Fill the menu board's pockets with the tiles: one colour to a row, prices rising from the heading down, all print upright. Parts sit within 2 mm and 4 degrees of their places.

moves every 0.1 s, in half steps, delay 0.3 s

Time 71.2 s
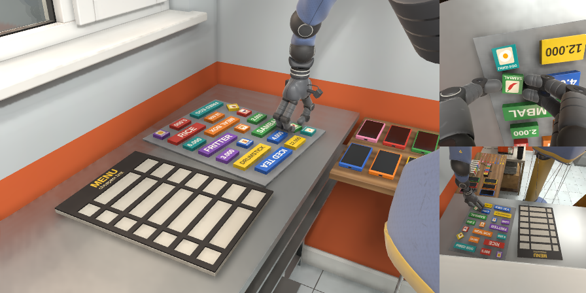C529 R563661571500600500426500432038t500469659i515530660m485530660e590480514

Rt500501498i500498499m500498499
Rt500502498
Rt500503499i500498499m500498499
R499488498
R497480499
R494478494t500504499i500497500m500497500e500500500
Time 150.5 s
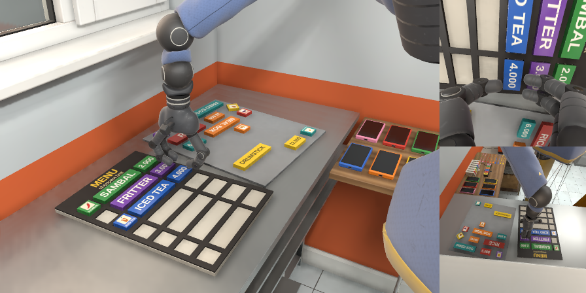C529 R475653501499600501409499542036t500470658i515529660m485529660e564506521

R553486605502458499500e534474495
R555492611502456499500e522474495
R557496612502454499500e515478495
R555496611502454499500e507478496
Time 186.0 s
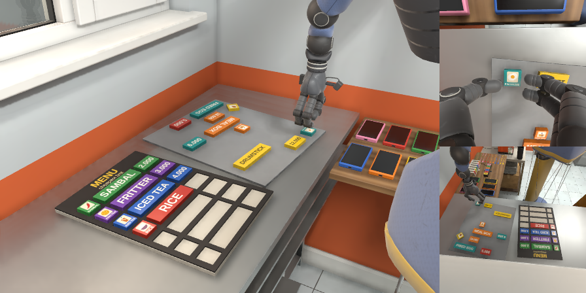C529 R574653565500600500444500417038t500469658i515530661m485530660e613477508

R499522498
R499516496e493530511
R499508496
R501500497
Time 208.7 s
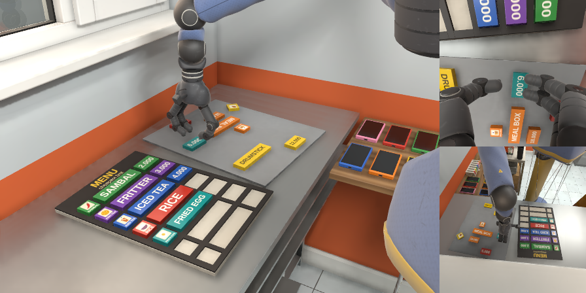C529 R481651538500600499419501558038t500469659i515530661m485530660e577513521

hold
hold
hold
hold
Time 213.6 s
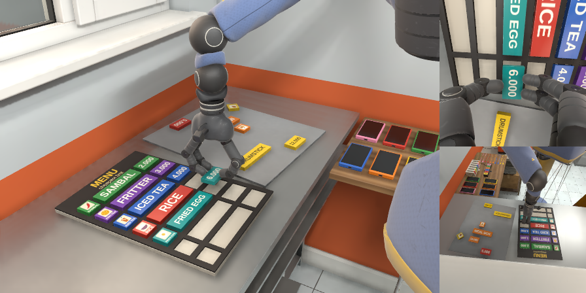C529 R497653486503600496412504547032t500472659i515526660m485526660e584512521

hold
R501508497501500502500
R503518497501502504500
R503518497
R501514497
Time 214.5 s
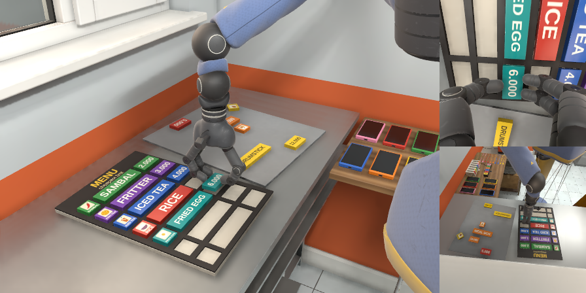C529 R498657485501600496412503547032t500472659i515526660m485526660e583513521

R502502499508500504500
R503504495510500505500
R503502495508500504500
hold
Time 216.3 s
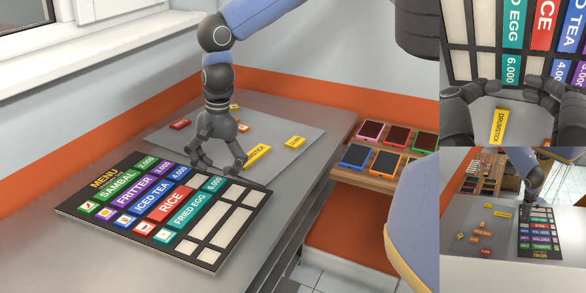C529 R499652492498600501410498544038t500469659i515529660m485529660e590511520

R516492621502480499500e510488497
R514496622502480499500e502492499
R514498622502480499500
R515498623502482499500
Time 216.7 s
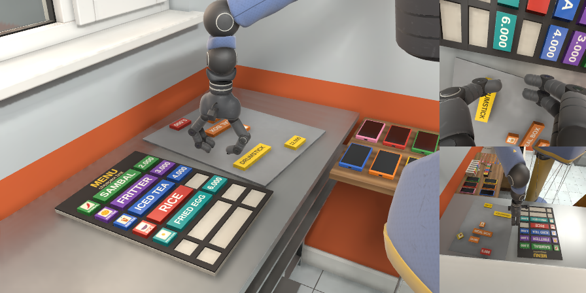C529 R501648513499600500406499533038t500469659i515529660m485529660e597508519

R517498623502482499500e476496504
R516496621502480499500e472500505
R516496621503480501500e460502507
R514496622502480499500e450502508
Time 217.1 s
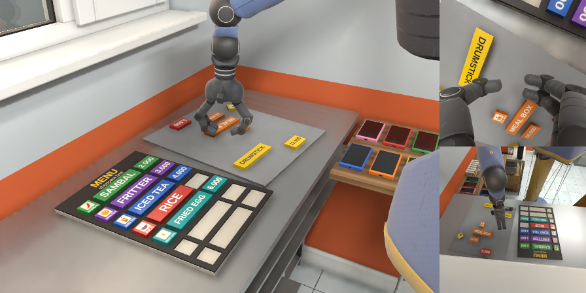C529 R504648539499600500402499519038t500469659i515529660m485529660e597505518

R514498622504480499500
R512498620504482499500
R516498621502482499500
R515502617503482501500
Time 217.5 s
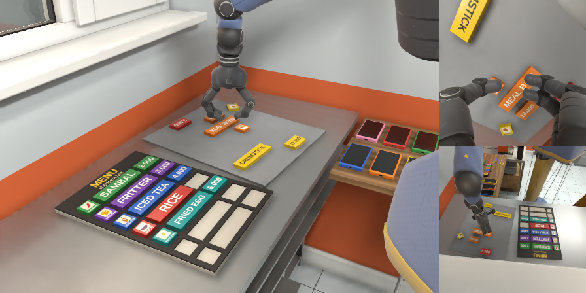C529 R508648565499600499400499505038t500469659i515529660m485529660e591504519

R513506611504482501500
R511510599504484499500
R509512581504486499500
R507514561502490499500
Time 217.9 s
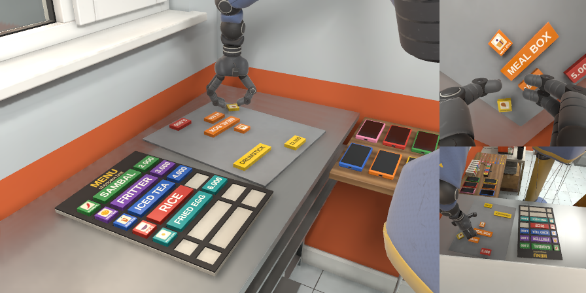C529 R510649591499600499400499491038t500469659i515529660m485529660e577505521

R507512540502494499500
R503508522502496499500
R502502508
hold
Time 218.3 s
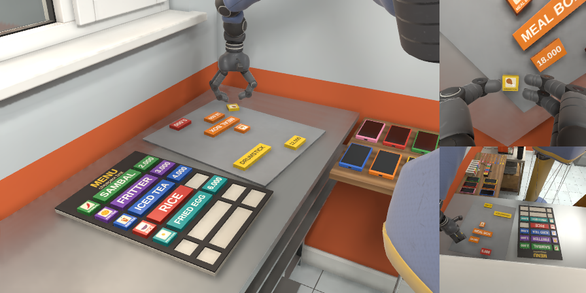C529 R513652610500600499402499481038t500469659i515529660m485529660e562511521

R503498495
hold
R502500493
R500508494
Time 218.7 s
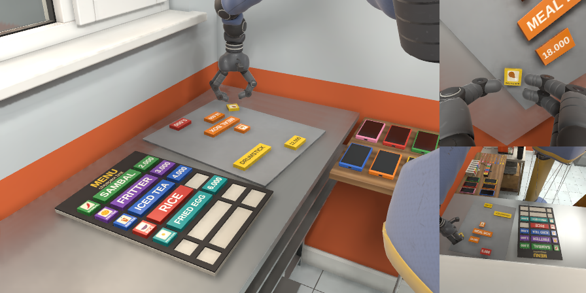C529 R513653613500600499402500479038t500469659i515529660m485529660e558514521

R500516494
R500524494
R503524495502500499500
R503520495
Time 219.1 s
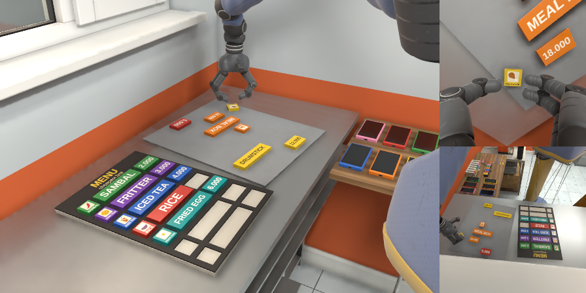C529 R513654613500600500402500479038t500469659i515529660m485529660e558514521

R501514496
R503506495
R500500494
hold
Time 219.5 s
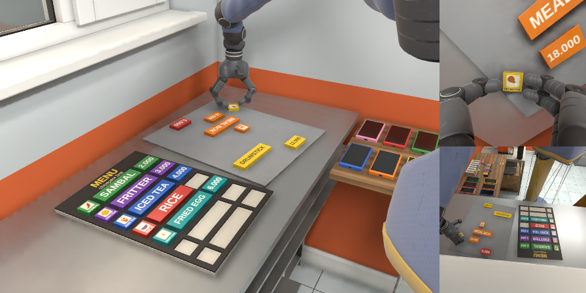C529 R513659613500600500402500478038t500469659i515529660m485529660e556517521

hold
R503496495
hold
hold
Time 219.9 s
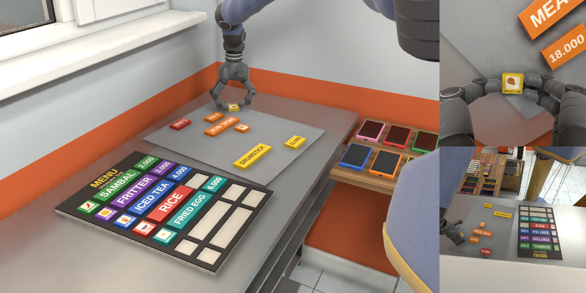C529 R513661613500600500402500479038t500469659i515529660m485529660e556518521

R504496492
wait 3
R501496496t500506500i500495500m500496500
Rt500507500m500495500
Ri500495500m500495500
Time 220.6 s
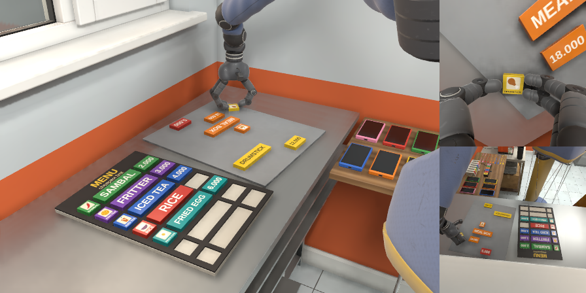C529 R513661613500600500402500479038t500469659i515529660m485529660e557517521

Rt500500499i500499499m500499499
Rt500502497i500498498m500498498
Rt500503497
Rt500504498i500497499m500497499
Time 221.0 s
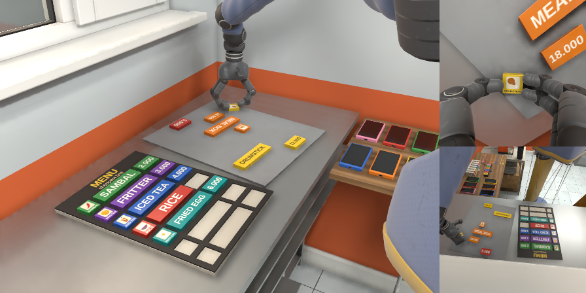C529 R513660613500600500402500478032t500472660i515526661m485527661e556517521

R503488495t500505498
R502478493i500496499
R503474489500496500500t500506498m500496499
R502474480500490500500i500495499e505502503
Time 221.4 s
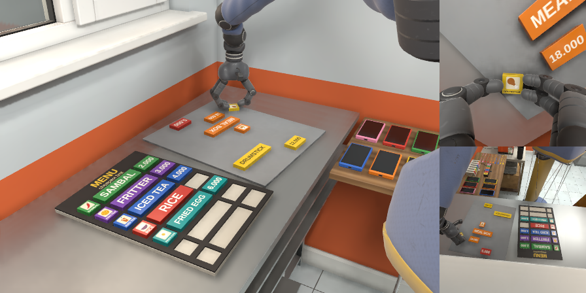C529 R513660613500600500402500478032t500472659i515526660m485526660e556517521

R497476465500480500500e511492501
R493480447500470500500
R492482425500456500500
R486484404501444502500
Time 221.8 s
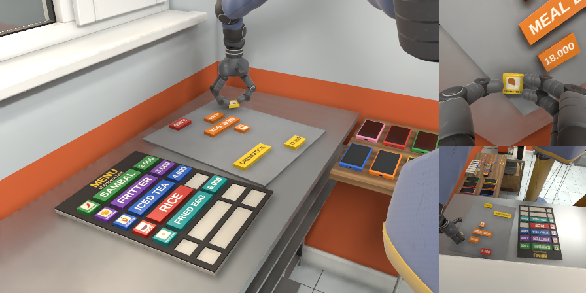C529 R512656611500600501404500473032t500472659i515527660m485527660e560514521

R482486386500434500500
R480490374500424500500
R479494370500420500500e515460493
R479496370500420500500e508466493
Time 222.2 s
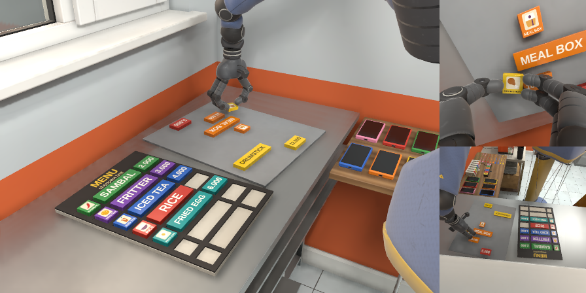C529 R510653594500600502418501442032t500472659i515527660m485527660e570504521

R476498369500420500500e498466492
R479498370502420499500e489470493
R478498368501420497500e484476495
R479498370499422498500e480482496
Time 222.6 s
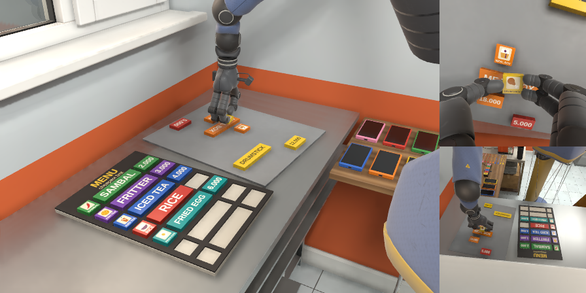C529 R506652567500600503463502407032t500472659i515527660m485527660e576492519

R479498370499422498500e478484497
R480498372501422497500e470490497
R479498370501420497500e466494498
R480498372501420497500e466500500
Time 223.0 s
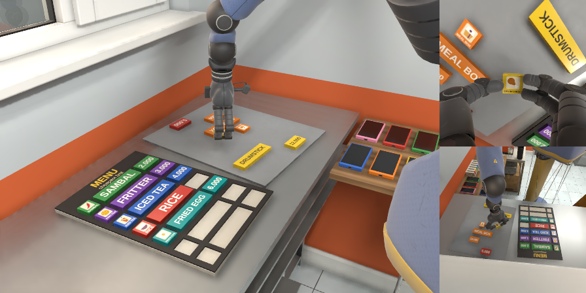C529 R501652541499600503520504402032t500472659i515527660m485527660e575485517

R481498370501420497500e467506502
R481498370501422497500
R479498370501422497500
R479498370501422496500
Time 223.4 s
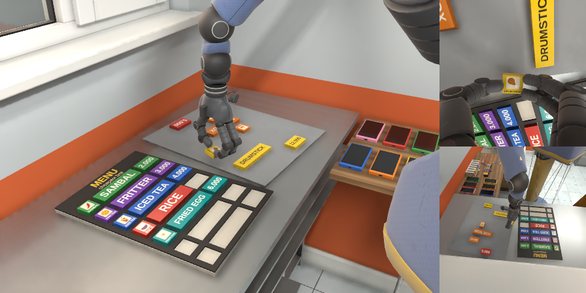C529 R497652514499600505571504430032t500472659i515527660m485527660e570482516

R480498368501420496500e447538507
R481498370501420497500e445548505
R481498371501420497500e441556505
R481498371503422495500e434568505
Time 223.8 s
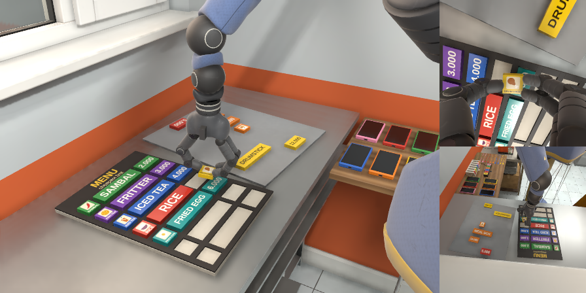C529 R493652486499600505598502480032t500472659i515527660m485527660e561484516

R480498372503422495500
R481500371503422495500
R482500380503428497500
R484500392503436497500
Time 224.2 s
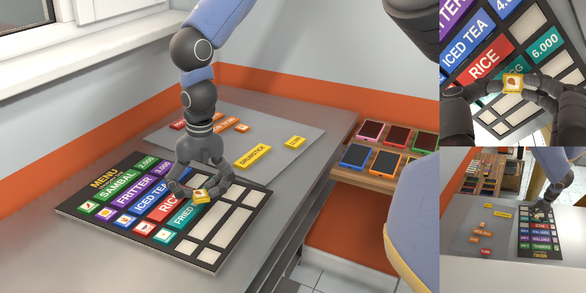C529 R488652460498600506593499538032t500472659i515527660m485527660e549495517

R488500411501448497500
R492502431501458497500
R495502453501472497500
R498500469502484499500
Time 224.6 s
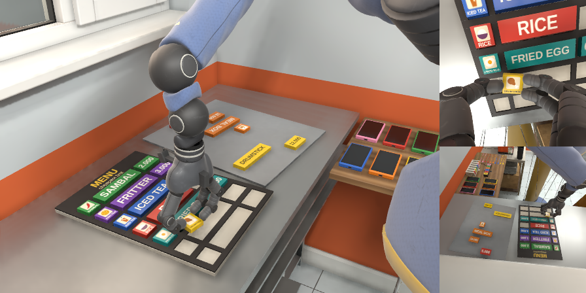C529 R484653436498600506562496578032t500472659i515527660m485527660e532514516

R501498485500492500500
hold
hold
hold
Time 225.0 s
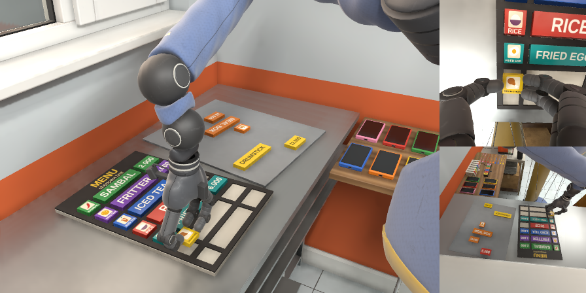C529 R483653427498600507547495588032t500472659i515527660m485527660e523525513

hold
R502498499
R504498501
R504498501
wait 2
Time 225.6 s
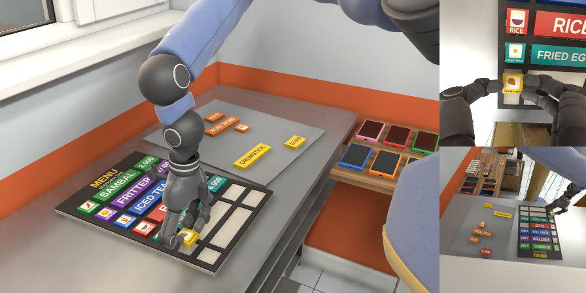C529 R483654427498600506546495589032t500472659i515527660m485527660e523525513

R498506501504500499500
R496514501506500500500
R498518501
R502516499
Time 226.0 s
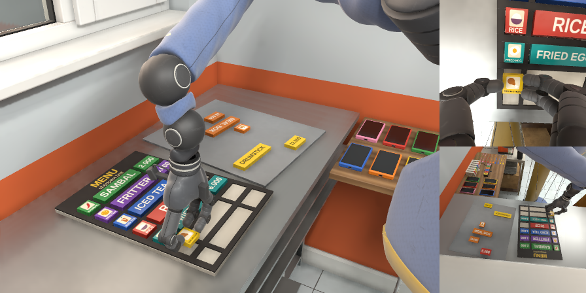C529 R483654428498600507546495589032t500472659i515527660m485527660e523525513

R504512499
R501506497
R501502496
R503500495497500499500
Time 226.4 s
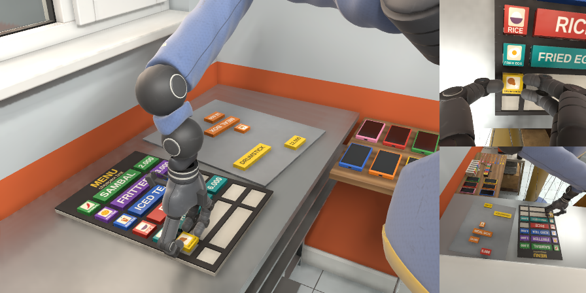C529 R483658428498600509546493588032t500472659i515527660m485527660e520529512

R503502497493500498500
R503504501489500497500
R503502501491500497500
hold
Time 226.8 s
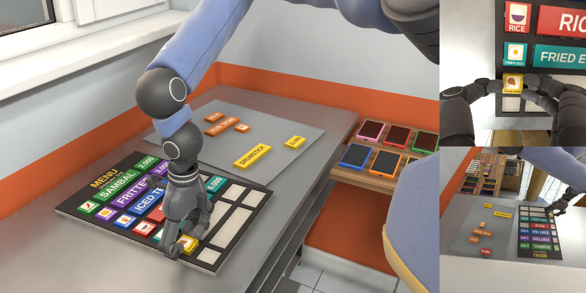C529 R483659428499600508546494588032t500472659i515527660m485527660e520529512

R499498498498500501500
hold
hold
R502496499t500504498i500496498m500497499
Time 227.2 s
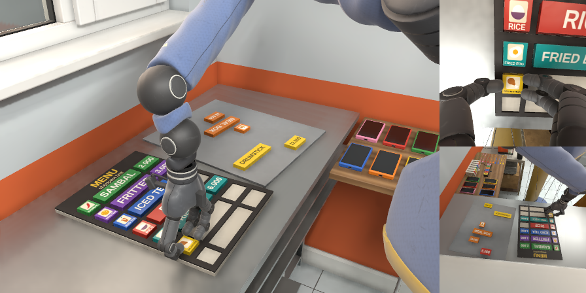C529 R483660428500600503546497589032t500472659i515527660m485527660e523526513

Rt500501500i500499500m500499500
R504490499t500499500i500501500m500501500
R504482499t500498500i500502500m500502500
R505472503500504500500t500497500i500503500m500503500
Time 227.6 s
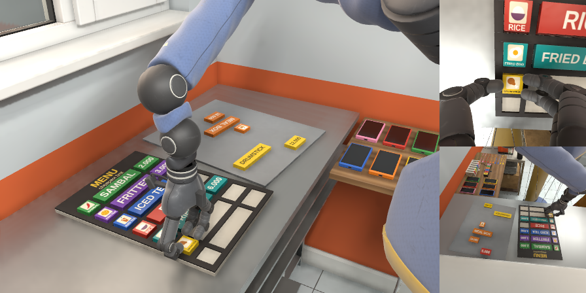C529 R483660428500600503546498589032t500472659i515527660m485527660e523525513

R508466510500508500500
R515466527500514500500
R522468543500522500500
R534472565498534501500
